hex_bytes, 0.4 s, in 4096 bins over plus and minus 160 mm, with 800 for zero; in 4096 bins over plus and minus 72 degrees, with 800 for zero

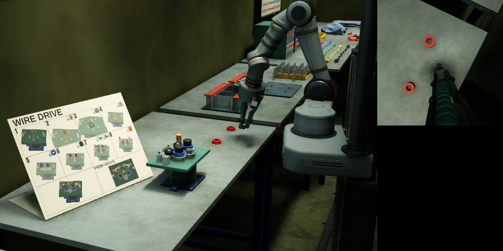R 227 643 2025, -11 94 34, 72 -16 68, 17. Base. Camera 699, 0 31 95, 100 -1 0

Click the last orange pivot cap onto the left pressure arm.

7CD4245458A482E726ECC800800800
